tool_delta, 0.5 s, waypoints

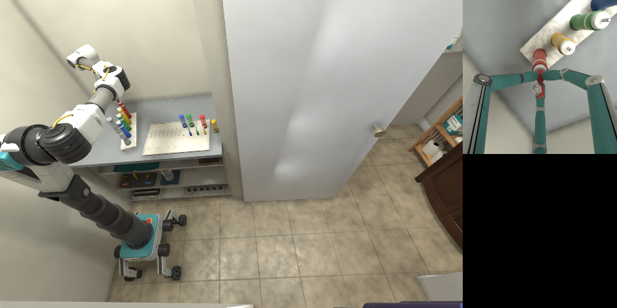R -821 797 1081, -2 100 1, -83 -1 -56, 9, tips 0 -10 199, 9 6 199, -10 6 199. Base. Camera 998, -8 81 59, 100 9 0

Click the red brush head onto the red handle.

R499500507500500500491t500511496i487492495m514491494 B500500500
